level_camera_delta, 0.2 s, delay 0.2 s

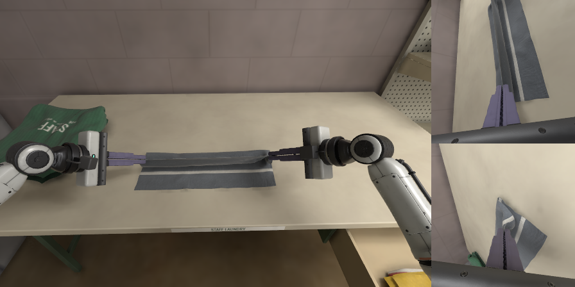R 180 444 471, -54 61 57, 2 69 -72, 2. L -227 440 451, 51 61 60, 2 69 -72, 2. Base. Head 0 40. Camera 1335, 0 64 77, 100 0 0

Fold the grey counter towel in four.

R501522477498500500498 L500525476497500500498 E500499
